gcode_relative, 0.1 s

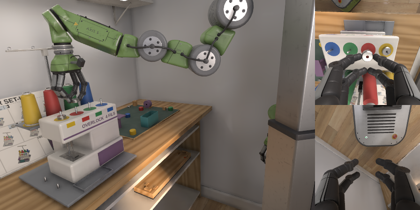R 229 -118 649, 0 0 -100, 0 100 0, 40, tips 18 -28 146, 18 28 147, -18 28 147, -18 -28 147. L 149 742 1081, 2 3 -100, -76 65 0, 23, tips 18 19 146, 18 -20 146, -18 -7 142, -18 8 142. Base. Camera -594 520 1236, 96 -10 -27, -13 -99 -7

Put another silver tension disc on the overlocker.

T1 G91 G1 X0.0 Y0.0 Z0.0 A0.0 B0.0 C0.0 S39.9
T2 G91 G1 X-0.4 Y0.6 Z-4.7 A0.0 B0.0 C0.0 S8.9
